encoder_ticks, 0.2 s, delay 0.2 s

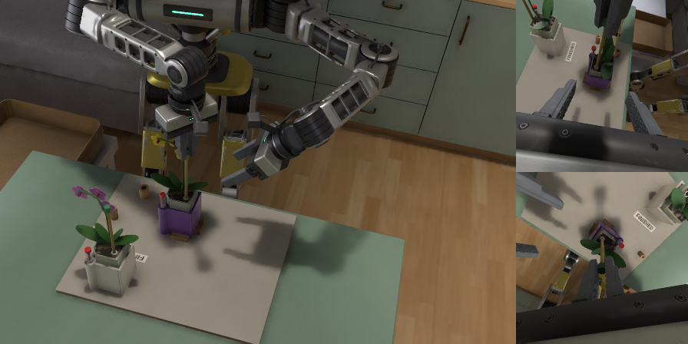R joints 111 -8 -101 51 -66 94 16, 492 67 256, -1 -2 -100, 66 -75 1, 11. L joints 93 50 -88 80 -47 78 -71, 493 166 228, -10 -70 -71, -99 15 0, 74. Torso joints 391. Base. Camera 1406 252 1120, -71 -3 -70, -11 99 7
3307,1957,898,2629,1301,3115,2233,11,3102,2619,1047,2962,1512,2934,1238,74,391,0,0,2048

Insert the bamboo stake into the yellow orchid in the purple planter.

3298,1961,893,2641,1296,3102,2238,8,3102,2618,1047,2961,1512,2935,1237,74,391,0,0,2048
